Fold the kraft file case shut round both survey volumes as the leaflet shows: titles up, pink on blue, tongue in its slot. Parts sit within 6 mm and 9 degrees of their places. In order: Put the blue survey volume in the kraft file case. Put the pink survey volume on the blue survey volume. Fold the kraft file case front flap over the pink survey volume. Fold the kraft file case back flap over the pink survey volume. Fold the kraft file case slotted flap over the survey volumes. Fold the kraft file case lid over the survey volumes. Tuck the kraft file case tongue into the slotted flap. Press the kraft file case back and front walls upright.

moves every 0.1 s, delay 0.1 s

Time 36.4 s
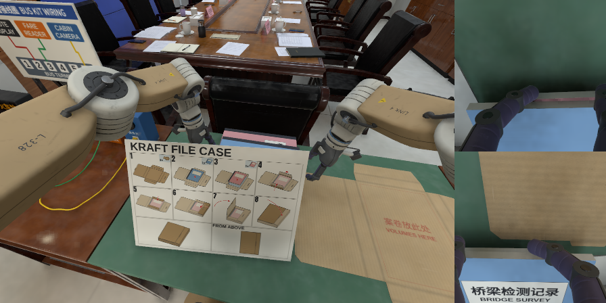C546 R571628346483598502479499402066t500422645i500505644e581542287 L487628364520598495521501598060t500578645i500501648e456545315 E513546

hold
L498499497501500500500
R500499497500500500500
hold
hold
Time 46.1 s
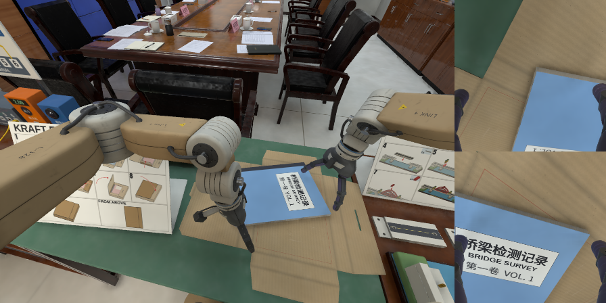C546 R576631335484599494541501409126t500425646i500574647e591536286 L513631304519598509459500591126t500575646i500426646e452557314 E513546

R485508489500490500500 L510508474499490500500
R486506490500492500500 L509507480499492500500
R489506492 L507507491
R492507494 L505507499
R494506495 L505506503
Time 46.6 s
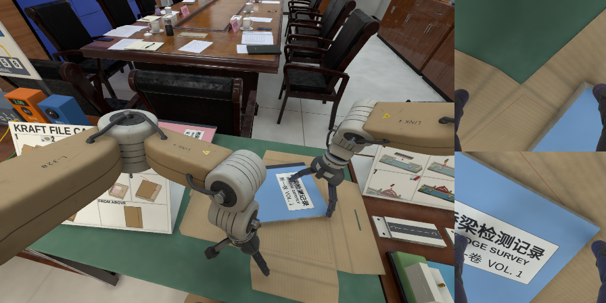C546 R569636331485599491555500416126t500425646i500574647e588537287 L518635293518598511445501584126t500575646i500426646e462559311 E513546

R494504495t500501500 L505504503
R493504493 L505502503
R494504494 L504502504t500498501
Rt500505501 Lt500497502
hold
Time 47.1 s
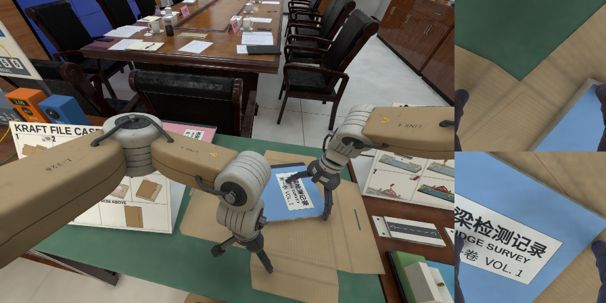C545 R567638330485599493554502416126t500422645i500574647e589538287 L521637295517598511445500583126t500577644i500426646e464560310 E513546

Rt500507502 L500501500t500496502
Lt500495502
R499500496t500508503 L500499500
R499494496t500508504 L499491500t500494503e497489504
R502488498498501499500t500509504e497500501 L496485505499503498500e491477510
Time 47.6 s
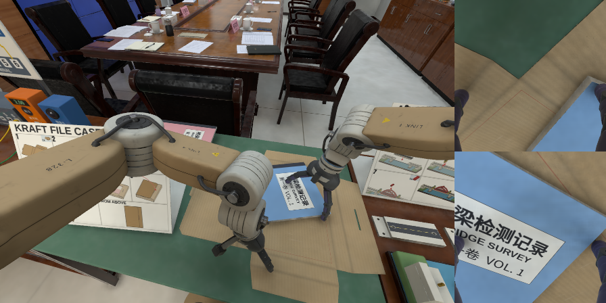C545 R567637330484599493554503416126t500423644i500574647e590537287 L521637296517598512445499583126t500576646i500426646e465560310 E513546

R510484503498506499500e500502500 L488484519499508499500t500497501e478467515
R519485509498512499500t500499500e500506500 L479488533499513499500t500502499e464468516
R526490514498517499500t500496499e495513502 L474494543499517499500e456478515
R530497517498520499500t500495498e489519503 L472498547499518499500t500503499
R532502517498522499500e482526503 L471500549499519499500
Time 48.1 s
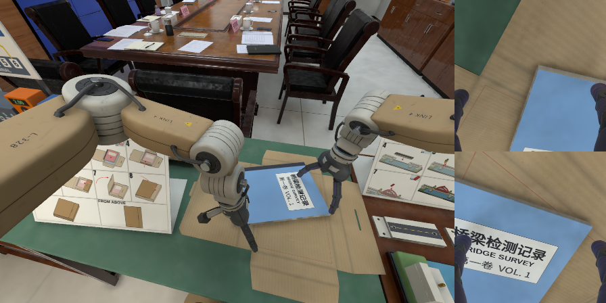C546 R575632334484598493537500407126t500428647i500574647e591538286 L513632310520598507462501592126t500573647i500426646e453547316 E513546

R527504515499520499500 L473502546500518499500e468501504
R517509509500513499500 L478506540501516500500
R506514502501506499500 L485512530500512500500
R499513498 L495514516500506500500
R497509497 L501514505
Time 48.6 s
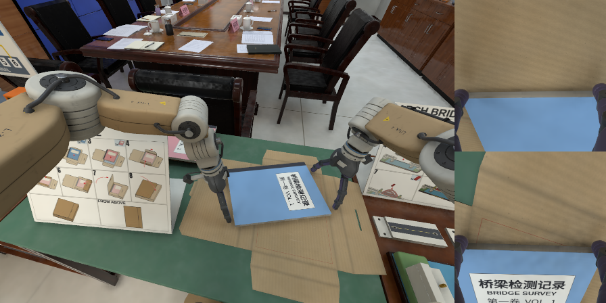C546 R585637340483598495514498401126t500426646i500574647e585549287 L502636330522598501487502599126t500575646i500426646e439546317 E513546

R497505497 L504509499
R497502497 L503505498501500500500
hold
R498501496 L501502499t500499500
R499501496499500500500
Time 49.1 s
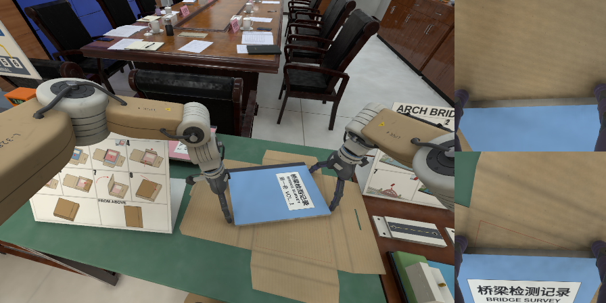C546 R584639341483599497514499401126t500425646i500574647e584552287 L503639331522598502488501599126t500576646i500426646e440549318 E513546

R499501495 Lt500498500
R498500495 L501500498i500500501
R495499495t500500501 L503500499
R493499494 L506499499i500501501
R492499494 L507499499t500497502
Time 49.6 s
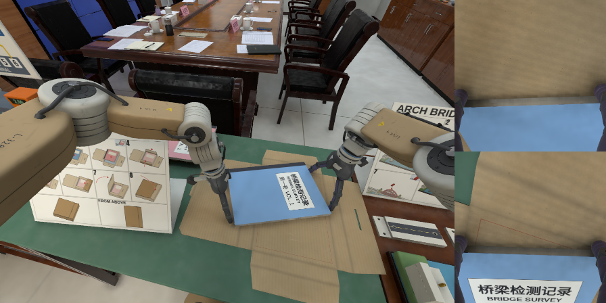C546 R583639341484599497513499401126t500424646i500574647e584552287 L504639331521598502488500599126t500576645i500425646e441549317 E513546

R491499494 L507499498
R490499494 L507499498
R489499494t500502501 L508499498i500502500
R488499494 L509499499t500496501
R487499494t500503501 L510499499
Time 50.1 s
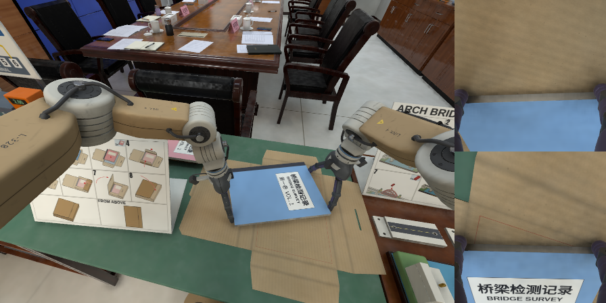C546 R582639341485599497513499401126t500424646i500574647e584551287 L505639331520598502487500599126t500576646i500425646e443549317 E513546

R487498494t500503500 L511497499i500503501
R487496494 L511496498
R487494494 L511494498t500496502i500504502
R487494494t500504501 L511492498
Ri500499500 Lt500496502i500505502
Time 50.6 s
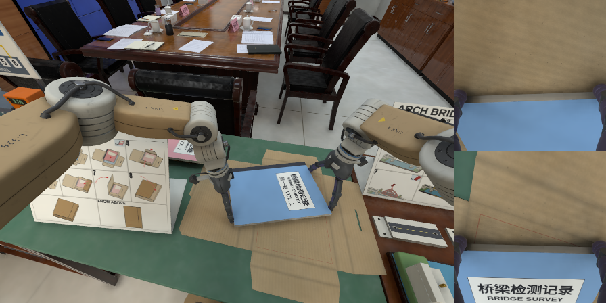C546 R582638340486599497512498401126t500425645i500575646e584549287 L505639331519598502488501599126t500575646i500424646e444548317 E513546

Li500506503
R487497495
Ri500497501 Li500507503
hold
Ri500496501 L512495499i500507503
Rt500502502 L513495497i500508503
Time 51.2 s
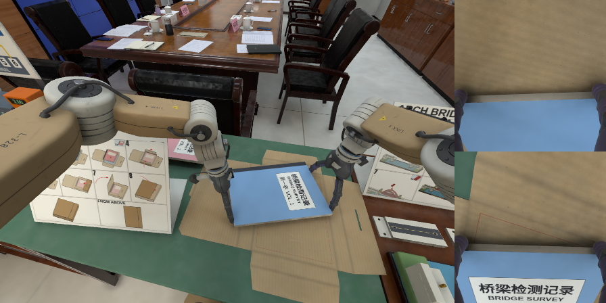C546 R582637340486599496512498401126t500426645i500576646e584549287 L505639331519598501488501599126t500574646i500424646e444548317 E513546

R487498494500495503500i500496502 L513494491501498497500t500497501
R487498493500493503500i500496502 L513494483500495497500
R486497493500491503500t500503501i500496502 L514494477500493497500i500508502
R485497493499490502500 L515495474501492497500
R483498492499489502500 L514495473501491497500
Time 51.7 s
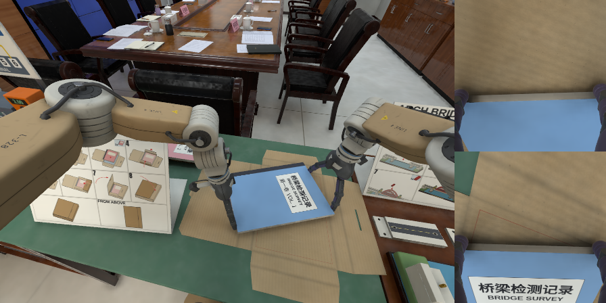C546 R582637339486599496520499402126t500425646i500575646e585548287 L506638324519598502480502598126t500575646i500425646e444549317 E513546

R482498491499489503500t500503501 L515494472500491496500
R482498491499489503500 L515494472500491497500
R481499491499489503500i500495502 L516494472501491497500
R480499491500488503500 L516494472501490497500t500495502i500507503
R480498491499489503500 L516494473501491497500
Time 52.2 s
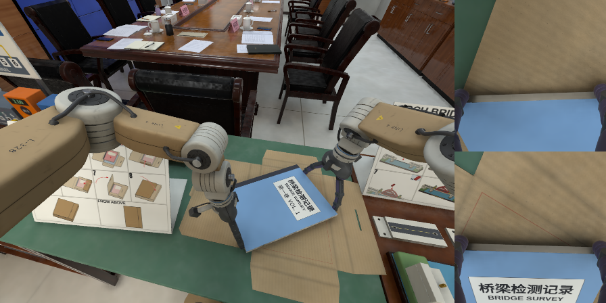C546 R580637338487599493536499407126t500426646i500575646e584546287 L508638309518598506463502593126t500576646i500426646e446552316 E513546

R480498490499490503500i500494502 L515494475501492497500t500494502i500507503
R479499490499490503500 L514495477501492497500
R480499490499491503500 L514495479501493497500t500493502
R481499490498492502500t500502500i500493503 L513495482501494497500
R481499491498493503500 L512495486501495497500i500506502
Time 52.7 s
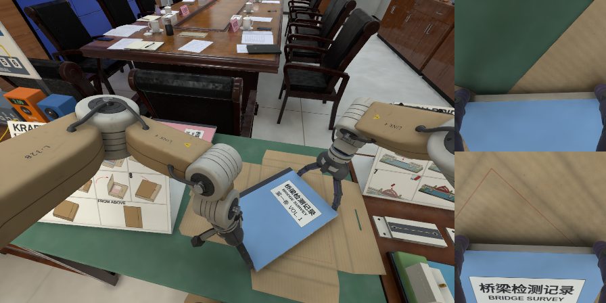C546 R576636337488599492551499414126t500426646i500576646e583544287 L510638297517598508449502586126t500576645i500427647e453555314 E513546

R482500491499495503500i500492503 L511495490501496497500t500492503
R485501492499497503500 L510497495
R487502492i500491503 L509498500t500491503
R488502493i500490503 Li500505502
R488502493t500501501i500490504 L508497503t500490504
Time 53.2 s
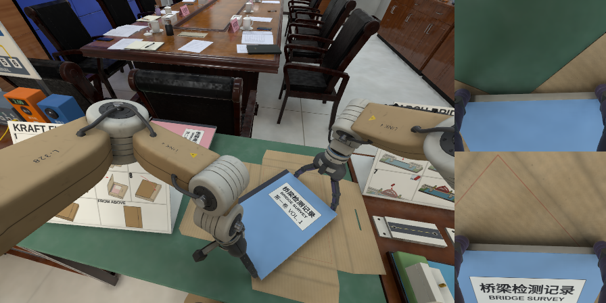C546 R575637336489599491556499417126t500426646i500576646e582544288 L511639292517598509444502583126t500576645i500427647e457556313 E513546

Li500505501
Ri500490504 Lt500490504
Rt500501500 Lt500489504i500504501
Ri500489503
hold
Lt500488504
R488500494i500489504 Li500504502
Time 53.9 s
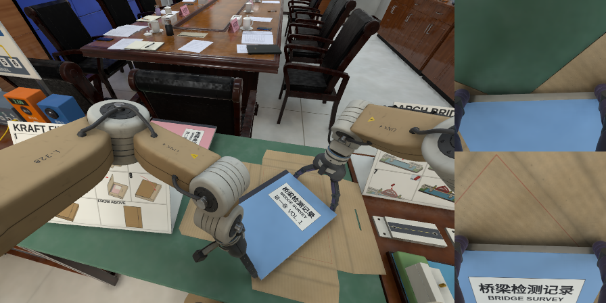C546 R575638336489599491556499417126t500425646i500575646e582545288 L511639293517598509444502583126t500576645i500427647e458556313 E513546

R489501494t500501501 L508496502e498496501
R490502495i500489504 L506496501t500488504e498494501
R493501497499500502500i500489504 L503496498
R496500499 L500496497t500488504i500504501
R499496499 L498495495
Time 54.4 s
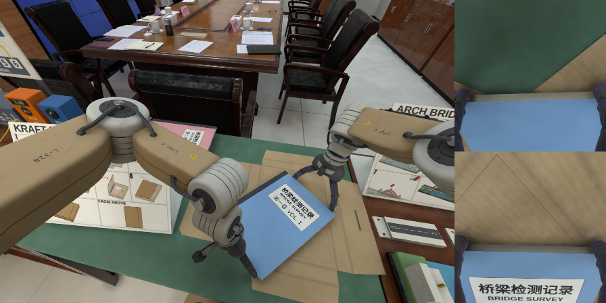C546 R575639337488599490556499417126t500425646i500573647e581547288 L511639292518598510444502583126t500573647i500428647e458555313 E513546

R501493500e494507500 L495492494i500501500
R503486501500501501500i500495502e495503500 L494486495t500496501i500497499
R503482497500504501500i500501500e503494500 L495481500500504500500t500505499i500496499
R497482483499514500500t500499499i500507497e525479499 L498481510501514500500t500509497
R488486468499523500500i500508497 L500486520501523500500t500509497
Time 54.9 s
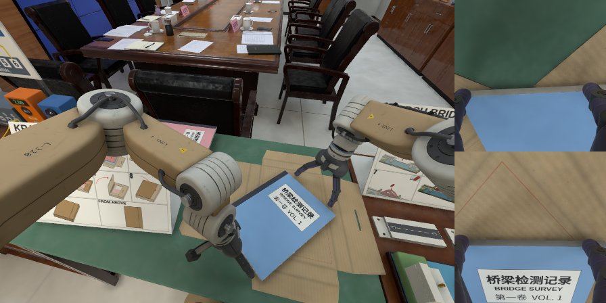C546 R576634337486599491553500415122t500426647i500566650e581546288 L509633292520598509448503586123t500567649i500427647e456552314 E513546

R481489461499527500500i500507497 L502492528501528500500
R478492459500530500500 L503495531501531500500
R476495457499532500500 L503497532501532499500
R476496456499532500500 L503498532501532499500
R476497457499531501500 L503498532501532499500
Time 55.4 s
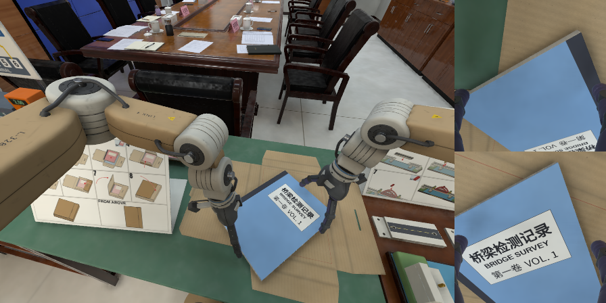C546 R566631318483599499504499400126t500425646i500574647e606541280 L510630307522597500497501600126t500574646i500426647e446548317 E513546

R477498458499531501500 L503498532501532499500
R477498459499531501500 L503497531502531499500
R477498458499532501500e499506500 L504498531502531499500
R475498457499532501500e491497506 L504497532502532499500
R476498458499531501500e483492511 L504498531502531500500
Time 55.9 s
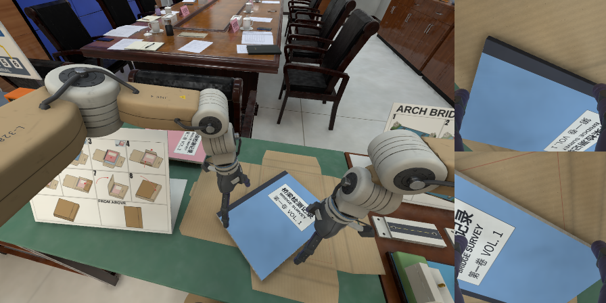C546 R554630297484598508450499413126t500425646i500574646e613546276 L512630323520597489551500586126t500574646i500426647e448543317 E513546

R476498459498532501500e472487516 L503499532502531500500
R479501463498529501500e466486517 L503501528502528499500
R486508476499518500500e473495513 L503506518502518499500
R492511489499509500500e485503506 L502510508502509499500
R497508497 L501508501501503500500
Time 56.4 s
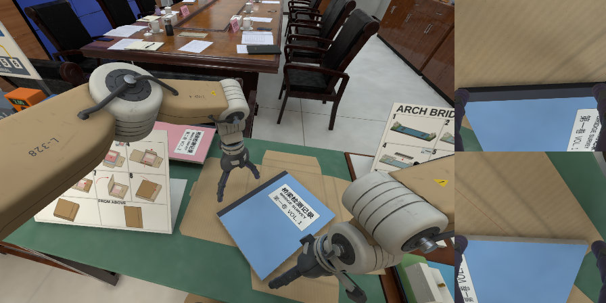C546 R545632281488598514418498443126t500425646i500574646e600541283 L514632336514597483583498556126t500574646i500426647e466542312 E513546

hold
hold
hold
hold
hold
R500499500 L499499499
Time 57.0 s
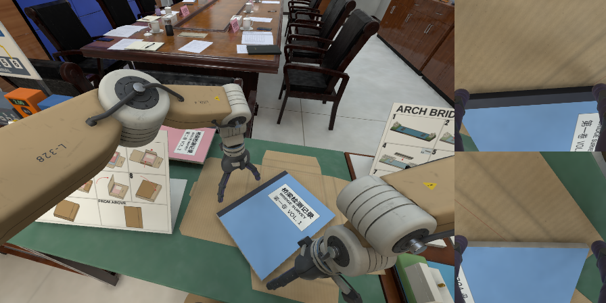C546 R545634281488598513417497444126t500425646i500574646e599542284 L514634337514598483584498555126t500574646i500426647e468543311 E513546

R500499501
L499499499
hold
hold
hold
R503503502501500499500 L496503494500499501500
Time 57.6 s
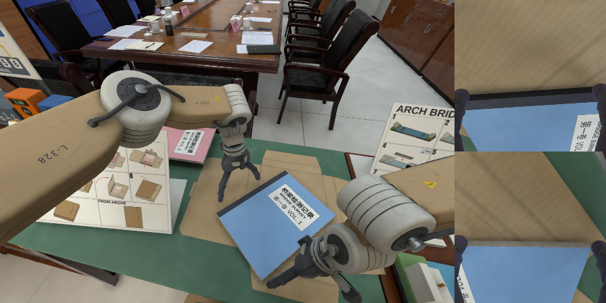C546 R545634282488598513417497444126t500425646i500574646e599542284 L515634337514598483584498555126t500574646i500426647e469544310 E513546

R506507505501499498500 L494507491500498502500
R506509506501499498500 L494509490
R503509505 L496508492500499501500
R501507503501500499500 L498506494
R499504502 L500504495
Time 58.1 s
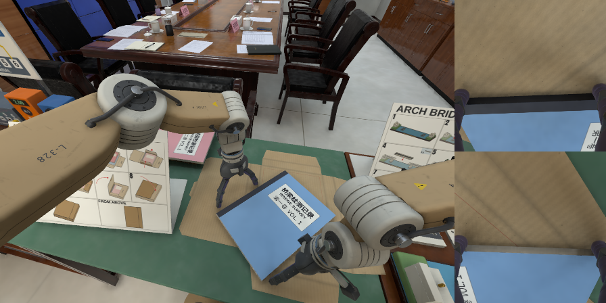C546 R547638284490599514418500443126t500425646i500574646e600545283 L513638334512598483582500557126t500574646i500426647e467545311 E513546

hold
hold
hold
R498499500 L499498497
R497499502 L501498495
R496499504 L502498493
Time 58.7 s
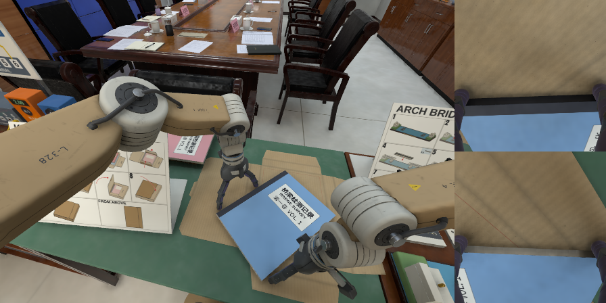C546 R547639285491598514418501443126t500425646i500574646e600546283 L513639333512598483582500557126t500574646i500426647e467546311 E513546

R495498505 L503499492
R495498505 L503499492
R494498507 L504499491
R494498507t500501501 L505499490
R494498507
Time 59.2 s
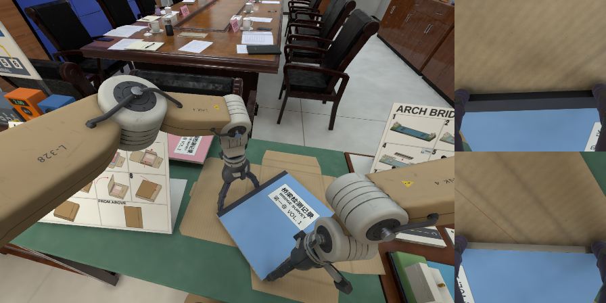C546 R546639286491599513418501443126t500425646i500574646e598546284 L514639332511598484582500557126t500575646i500426647e467546311 E513546

R493497507 L506498489
R493495507 L506496489
R493493507 L506494489
R493491507 L506493489
R494491507i500500501 L507493489i500500499
